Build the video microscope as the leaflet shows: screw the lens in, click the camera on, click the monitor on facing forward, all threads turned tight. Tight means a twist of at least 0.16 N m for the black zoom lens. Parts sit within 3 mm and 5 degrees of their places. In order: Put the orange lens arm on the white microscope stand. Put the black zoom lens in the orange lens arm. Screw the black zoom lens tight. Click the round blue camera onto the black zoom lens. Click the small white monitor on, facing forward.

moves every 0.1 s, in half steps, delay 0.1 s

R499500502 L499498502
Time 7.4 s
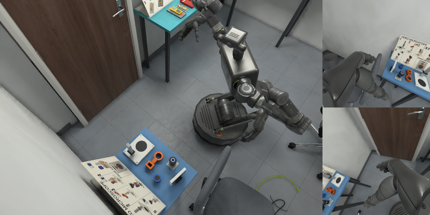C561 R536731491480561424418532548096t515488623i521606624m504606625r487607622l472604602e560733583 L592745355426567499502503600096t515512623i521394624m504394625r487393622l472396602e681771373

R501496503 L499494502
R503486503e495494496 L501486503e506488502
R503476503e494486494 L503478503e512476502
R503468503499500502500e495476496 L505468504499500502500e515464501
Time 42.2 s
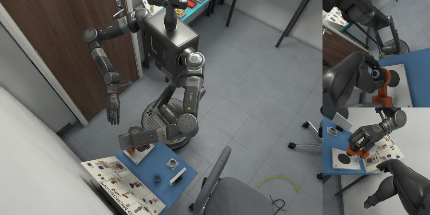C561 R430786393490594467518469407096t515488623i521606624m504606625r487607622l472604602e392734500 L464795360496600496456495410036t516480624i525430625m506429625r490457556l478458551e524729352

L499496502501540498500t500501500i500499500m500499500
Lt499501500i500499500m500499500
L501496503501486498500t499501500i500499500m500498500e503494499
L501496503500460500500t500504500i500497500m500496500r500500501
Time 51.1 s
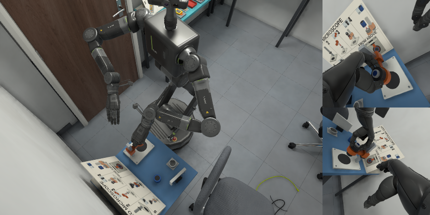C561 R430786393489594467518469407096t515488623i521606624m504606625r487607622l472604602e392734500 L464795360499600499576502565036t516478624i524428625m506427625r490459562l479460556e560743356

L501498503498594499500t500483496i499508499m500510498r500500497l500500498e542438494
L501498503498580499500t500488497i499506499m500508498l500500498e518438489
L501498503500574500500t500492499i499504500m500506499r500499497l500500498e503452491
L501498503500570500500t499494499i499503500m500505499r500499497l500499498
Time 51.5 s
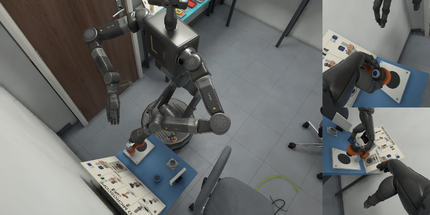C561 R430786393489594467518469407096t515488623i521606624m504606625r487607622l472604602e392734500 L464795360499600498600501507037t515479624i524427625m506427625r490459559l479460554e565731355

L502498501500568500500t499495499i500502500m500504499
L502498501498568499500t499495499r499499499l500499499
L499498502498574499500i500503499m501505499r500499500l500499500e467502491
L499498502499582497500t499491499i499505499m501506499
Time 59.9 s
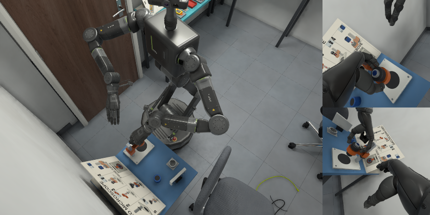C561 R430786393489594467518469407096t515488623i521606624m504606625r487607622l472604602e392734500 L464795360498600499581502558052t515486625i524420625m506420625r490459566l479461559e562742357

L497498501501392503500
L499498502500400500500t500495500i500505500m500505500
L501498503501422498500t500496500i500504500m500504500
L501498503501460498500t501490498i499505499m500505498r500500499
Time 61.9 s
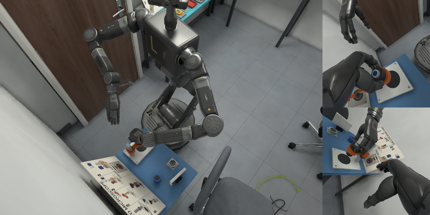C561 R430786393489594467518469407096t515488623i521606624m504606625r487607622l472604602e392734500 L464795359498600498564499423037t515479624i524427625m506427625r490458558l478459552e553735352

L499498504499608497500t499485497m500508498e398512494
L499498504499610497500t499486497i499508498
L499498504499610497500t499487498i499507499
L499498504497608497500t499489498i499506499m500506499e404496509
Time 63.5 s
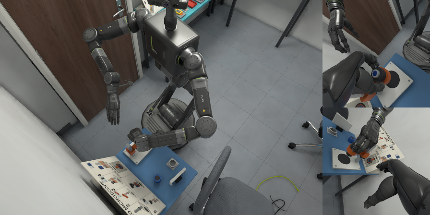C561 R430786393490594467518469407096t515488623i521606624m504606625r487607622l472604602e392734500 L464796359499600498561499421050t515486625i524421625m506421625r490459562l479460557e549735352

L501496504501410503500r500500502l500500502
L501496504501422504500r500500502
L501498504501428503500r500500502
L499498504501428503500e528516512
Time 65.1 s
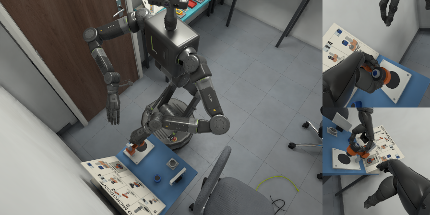C561 R430786393489594467518469407096t515488623i521606624m504606625r487607622l472604602e392734500 L464795360499600498598502519035t516477624i525428625m506427625r490459561l479460555e566740357

L499498502498576499500l500500498
L499498502498578499500t504456480r500499497l500499498
L499498502498578499500
L499498504500576500500
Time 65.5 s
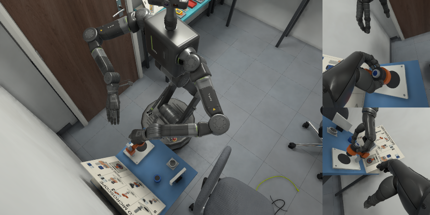C561 R430786393489594467518469407096t515488623i521606624m504606625r487607622l472604602e392734500 L464795359498600498593501463035t516478624i525428625m506427625r491459558l479460553e563738355

L499498504500570500500i496523493r499499499l500499498
L501498504498562499500
L500498506498556499500
L500498506498550499500t499456480r500499499
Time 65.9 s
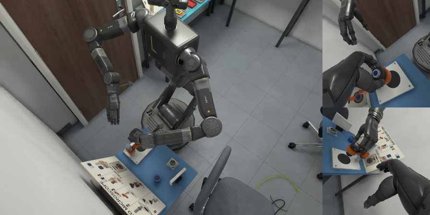C561 R430786393490594467518469407096t515488623i521606624m504606625r487607622l472604602e392734500 L464795359498600498567500425035t521478624i522428625m506429625r490458557l478459551e554741354

L502498507498548499500
L502498507501546498500t494455480m500519492
L503500510501544498500
L502500507498542499500t489455480m501518493
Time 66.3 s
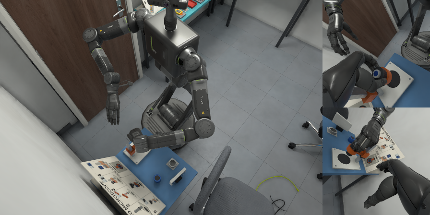C561 R430786393490594467518469407096t515488623i521606624m504606625r487607622l472604602e392734500 L464795359498600499540500408033t526478624i522429625m504431624r490457556l478459551e546743354

L500500506498536499500
L500500506499530497500t485456479i499522493
L500500506499520497500
L500500506500512500500
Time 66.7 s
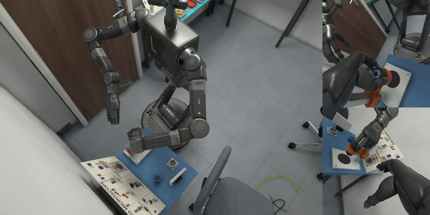C561 R430786393490594467518469407096t515488623i521606624m504606625r487607622l472604602e392734500 L465795360498600499522499402030t527476624i523431625m504430625r490457556l478459551e541743354

Lt484457480i499519494m502520492
hold
L495500502t489461483i499516495m501518492
Lt495484496i499506498m500508497
Lt499500500i499499500m499500500
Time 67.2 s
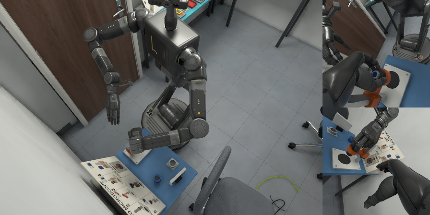C561 R430786393489594467518469407096t515488623i521606624m504606625r487607622l472604602e392734500 L465795359498600499521500402030t528476624i525431625m505430625r490457556l478459551e541744354

Lt499501500i499499500m499499500
Lt498502500i499499500m500499500
L500498500498500499500t498502500i499499500m500498500
Lt497504500i499496500m500496500
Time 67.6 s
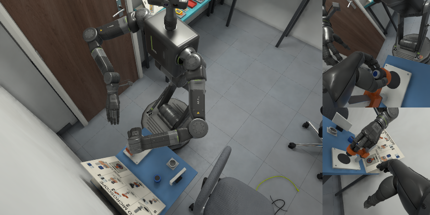C561 R429786393490594467518469407096t515488623i521606624m504606625r487607622l472604602e392734500 L464795360498600499519499402036t528479624i524428625m504427625r490457556l478459551e540744354

Lt492511500i500489500m501489500r500502503l501502503
Lt490509501i500487500m501491500r500502506l500502505
Lt492505500i500494500m502496500r500501504l500501504
Lt495500500i500501500r500500502l500501505
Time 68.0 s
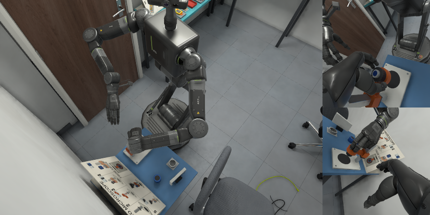C561 R430786393490594467518469407096t515488623i521606624m504606625r487607622l472604602e392734500 L464795359498600499520499402057t519488624i523416625m505418625r490459561l478461555e540744354

Lt497499500r500500502
Ll501500503
Lr500500502
Lt499500500r500500502l500500501
Lr500500502l500500501
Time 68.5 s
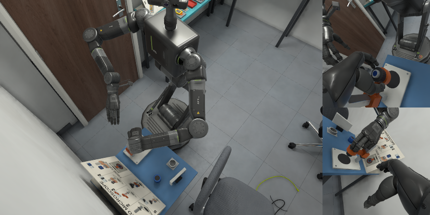C561 R430786393490594467518469407096t515488623i521606624m504606625r487607622l472604602e392734500 L464795359498600498520499402054t516487624i523419625m506419625r490459563l479461559e540744354

L499488504r500500502e499490497
L501478503
L505460498499494502500
L511448493501484504500
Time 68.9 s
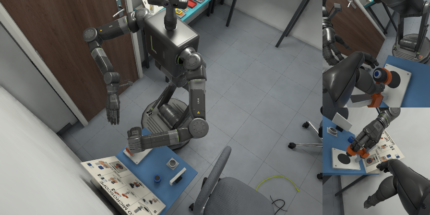C561 R430786393490594467518469407096t515488623i521606624m504606625r487607622l472604602e392734500 L464791359497600498521499402054t515487624i523419625m506419625r490459565l478461560e541741353

L521456476500474506500
L533474459499468508500
L540492452499466510500
L541504449499464510500t500501500i500499500m500499500
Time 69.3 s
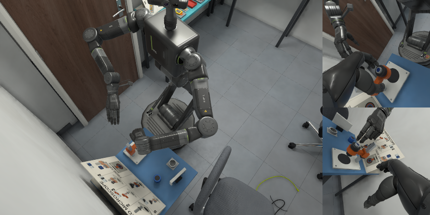C561 R430786393490594467518469407096t515488623i521606624m504606625r487607622l472604602e392734500 L471785351492600497542500409054t515487624i523419625m506419625r490459565l478461560e554737353

L539512448499464510500
L537516449496464511500
L537520449496464511500t500501500
L536522451497466509500i500499500m500499500
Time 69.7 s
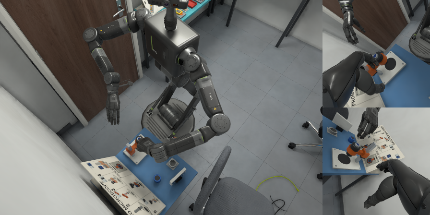C561 R430786393490594467518469407096t515488623i521606624m504606625r487607622l472604602e392734500 L478789339486599492565503424055t515488624i523418625m506418625r490459565l479461560e567735356

L534526450495466509500t500501500
L533528452493464508500t500501500
L532532452493464508500
L528534455493466508500
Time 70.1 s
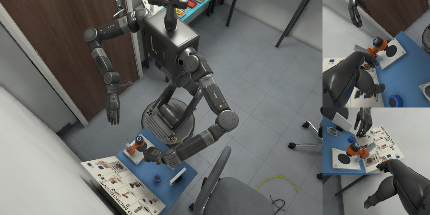C561 R430786393490594467518469407096t515488623i521606624m504606625r487607622l472604602e392734500 L485795329483597485581505441057t515489624i523417625m506417625r490459565l479461560e574733358

L526536456493464508500
L525538458491464507500e517488506
L519542464492466506500
L512540470492470506500
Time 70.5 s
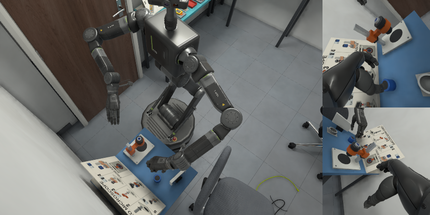C561 R430786393490594467518469407096t515488623i521606624m504606625r487607622l472604602e392734500 L491805317483595474594508467057t515489624i523417625m506417625r490459565l479461560e579731360

L507532481494478504500
L501520490495486502500
L499510497
hold
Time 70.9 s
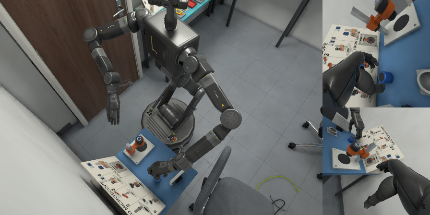C561 R430786393490594467518469407096t515488623i521606624m504606625r487607622l472604602e392734500 L491810314484594470597509478057t515489624i523417625m506417625r490459565l479461560e579732361

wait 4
L499496502
hold
hold
L499502502500498500500
L498512499
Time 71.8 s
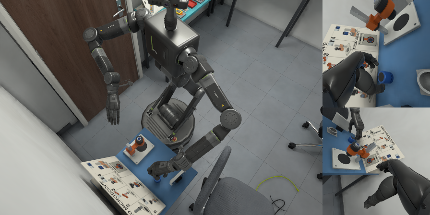C561 R430786393490594467518469407096t515488623i521606624m504606625r487607622l472604602e392734500 L491810314485594469597509478057t515489624i523417625m506417625r490459565l479461560e578733361

L498524495
L494530492
L494530492
L496526494t500497500i500503500m500503500
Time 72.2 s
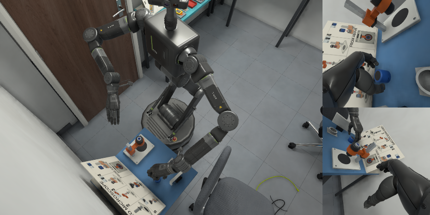C561 R430786393490594467518469407096t515488623i521606624m504606625r487607622l472604602e392734500 L490817312485594470597509479057t515489624i523417625m506417625r490459565l479461560e575738360

L498516495t500495500i500506500m500505500
L499508497t500495500m500505500
Lt500495500i500505500m500505500
Lt500496500i500505500m500505500
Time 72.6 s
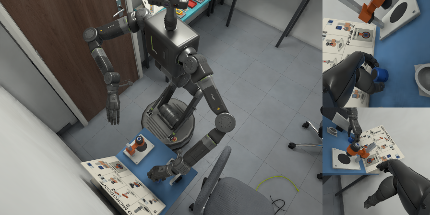C561 R430786393490594467518469407096t515488623i521606624m504606625r487607622l472604602e392734500 L490820311485594469597509479047t515485624i523423625m506422625r490459565l479461560e574740360

Lt500496500m500505500
Lt500497500i500504500m500505500
Lt500496500i500504500m500505500
Lt500501500m500500499
Lt500497500i500501500m500502499
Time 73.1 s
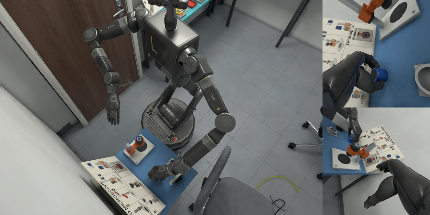C561 R430786393490594467518469407096t515488623i521606624m504606625r487607622l472604602e392734500 L490820311485594469597509479038t515481624i524429625m506428626r490459565l479461560e574740360

Lt501488498i500503499m500506498r500500499l500500498
Lt501480496i499507499m500509498r500500497l501500497
Lt501485497i499506499m500507498
Lt501485497i499507499m499509498r500500497l501499497
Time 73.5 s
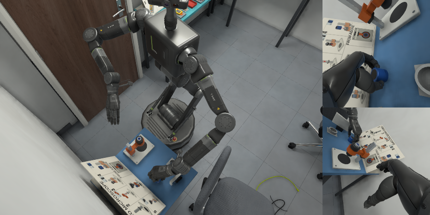C561 R430786393489594467518469407096t515488623i521606624m504606625r487607622l472604602e392734500 L490820311485594469597509479036t515479624i524429625m507428625r490459563l479461557e574740360

L499490502r500500497
L498476506l500500498
L495448515m500508498r500500497l500500498
L488422530
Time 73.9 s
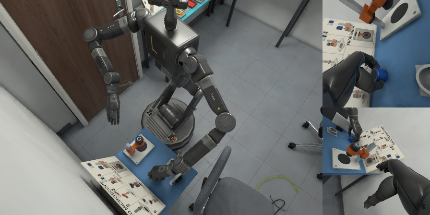C561 R430786393490594467518469407096t515488623i521606624m504606625r487607622l472604602e392734500 L490817311485594469597509479036t516480624i523429625m506429625r490459560l479460555e576737360

L477412547t500484497r500499497l500499498
L467418565t500482496i499508498m500510497l500499498
L461428575499500502500t501479495i499509498
L458436583t501478495m500511497r499499499l500499499
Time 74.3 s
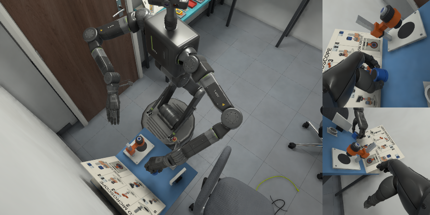C561 R430786393490594467518469407096t515488623i521606624m504606625r487607622l472604602e392734500 L484800322485594469597509479035t515480624i523430625m506429625r490459557l478459552e580728361

L457442587i499509498l500499499
L455446588
L454452590499500502500
L453458592
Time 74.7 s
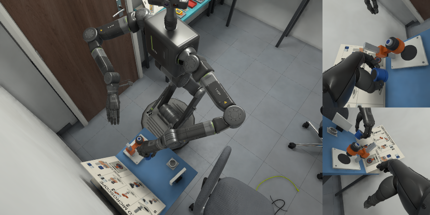C561 R430786393490594467518469407096t515488623i521606624m504606625r487607622l472604602e392734500 L475788340484593468597509479035t515479624i524430625m506429626r490458557l478458551e579727360

L455466588
L460478579e467522486
L472494556
L484504535
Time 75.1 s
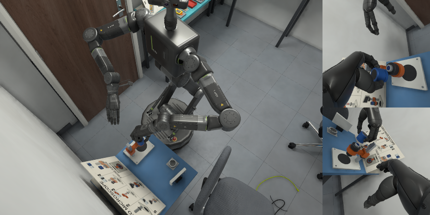C561 R430786393490594467518469407096t515488623i521606624m504606625r487607622l472604602e392734500 L466782356483593468597510479035t515479624i524430625m506429626r490458557l478458551e574731358

L494506517500500500500
hold
hold
hold
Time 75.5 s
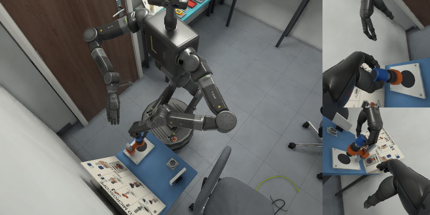C561 R430786393489594467518469407096t515488623i521606624m504606625r487607622l472604602e392734500 L464783360483593468597510479035t515479624i524430625m506429626r490458557l478458551e572733357

hold
L501500504498498499500
L501502504
L502504505499498502500
L503508503
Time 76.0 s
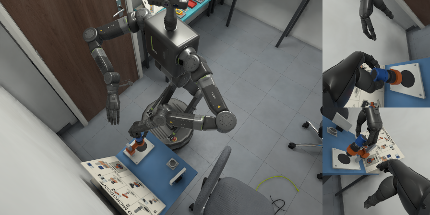C561 R430786393490594467518469407096t515488623i521606624m504606625r487607622l472604602e392734500 L464784360484593467597510480035t515479624i524430625m506429626r490458557l478458551e572733357

L501510503498498499500
L499510504
L499508504500500500500
L501506503
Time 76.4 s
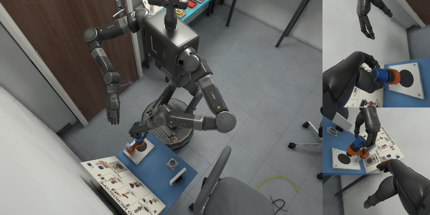C561 R430786393490594467518469407096t515488623i521606624m504606625r487607622l472604602e392734500 L464786361484593466598510481035t515479624i524430625m506429626r490458557l478458551e572734358

L501502503
hold
hold
L501504503t502467489i498515496m500517493r500499500
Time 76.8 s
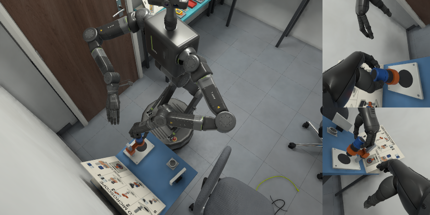C561 R430786393490594467518469407096t515488623i521606624m504606625r487607622l472604602e392734500 L464787361484593467598510480035t515479624i524430625m506429626r490458557l478458551e572735358

L501508503t504456481i497522493m499523490
L501514503t505455481
L499520502t506454479i498523492m499525489r500500499
L500522500
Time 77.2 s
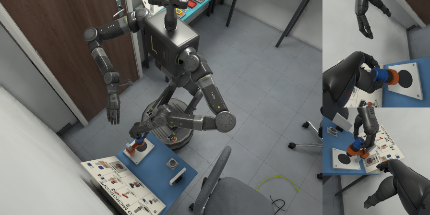C561 R430785393489594467518469407096t515488623i521606624m504606625r487607622l472604602e392734500 L464788361483593466597511480033t513478624i523431625m505429625r490457556l478458551e572735358

L501524498m500525490
hold
L499518497
L499508497
L499498497
